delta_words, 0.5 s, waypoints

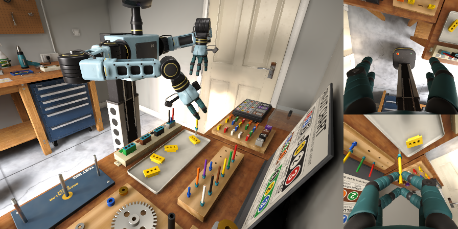R 119 307 617, 56 82 10, -19 1 98, 2, tips 18 -9 131, 19 9 131, -19 5 126, -19 -5 126. L 152 221 964, 0 100 0, -48 0 -88, 112, tips 19 66 131, 19 -66 131, -19 -66 131, -19 66 131. Base. Camera 482, 1 46 89, 100 -2 0

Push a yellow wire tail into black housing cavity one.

R left 142 down 2 away 84 ccw 40 close 2t500507497i500488494m500483489r500517489 L right 0 tipaway 0 B500500500
